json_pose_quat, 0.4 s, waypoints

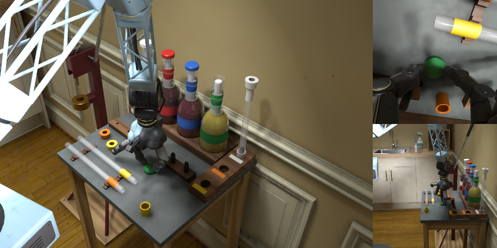R 627 -19 31, 1 1 -100, 8 100 1, 26, tips 0 -27 176, 30 123 159, 0 23 177, -30 122 159. Camera -108 -548 935, 68 37 -63, 49 -87 1
{"arm": {"position": [0.627, -0.019, 0.031], "rotation": [0.004, 0.041, 0.999, 0.004], "gripper": 0.026, "thumb": [0.000, -0.027, 0.176], "index": [0.030, 0.123, 0.159], "middle": [0.000, 0.023, 0.177], "ring": [-0.030, 0.122, 0.159]}}

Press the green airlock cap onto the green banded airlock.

{"arm": {"position": [0.627, -0.019, 0.030], "rotation": [0.005, 0.041, 0.999, 0.004], "gripper": 0.006, "thumb": [0.000, -0.020, 0.174], "index": [0.030, 0.118, 0.163], "middle": [0.000, 0.015, 0.175], "ring": [-0.030, 0.113, 0.167]}}
